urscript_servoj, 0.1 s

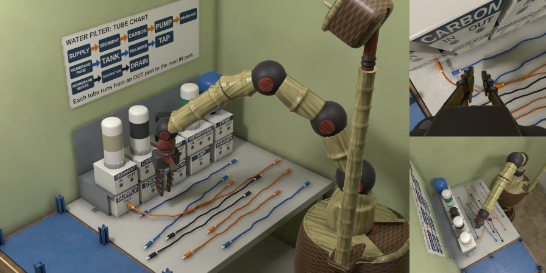R joints -20 28 20 82 -11 44 57, 682 197 97, 15 -8 -99, -49 -87 0, 20. Torso joints 220. Camera -545 1661 1418, 50 -70 -50, -81 -58 0
servoj([-0.3436, 0.4873, 0.3520, 1.4274, -0.1851, 0.7647, 0.9871])
rq_move(216)
set_torso([0.220])

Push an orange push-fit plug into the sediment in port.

servoj([-0.2759, 0.4148, 0.3834, 1.5064, -0.2119, 0.7598, 1.1583])
